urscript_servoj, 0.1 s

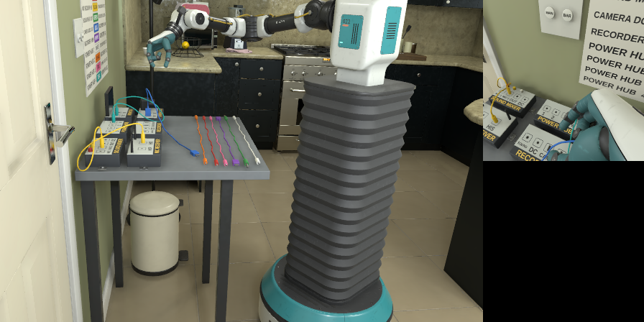R joints 7 76 96 81 -51 43, 506 -507 1108, 24 50 -83, 89 -45 -1, 17, tips 15 24 125, 15 70 125, 7 43 74, -10 40 66, -21 39 60. Torso joints 415. Base. Camera 1391 872 1338, -65 -68 -34, -73 68 6
servoj([0.1289, 1.3279, 1.6699, 1.4135, -0.8823, 0.7525])
rq_move(210)
set_thumb([0.015, 0.024, 0.125])
set_index([0.015, 0.070, 0.125])
set_middle([0.007, 0.043, 0.074])
set_ring([-0.010, 0.040, 0.066])
set_little([-0.021, 0.039, 0.060])
set_torso([0.415])
set_base([0.000, 0.000, 0.0000])

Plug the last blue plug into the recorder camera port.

servoj([0.1596, 1.2108, 1.7754, 1.3135, -0.9307, 0.8219])
rq_move(211)
set_thumb([0.015, 0.025, 0.125])
set_index([0.015, 0.069, 0.125])
set_little([-0.021, 0.039, 0.059])
set_base([0.000, 0.000, 0.0001])
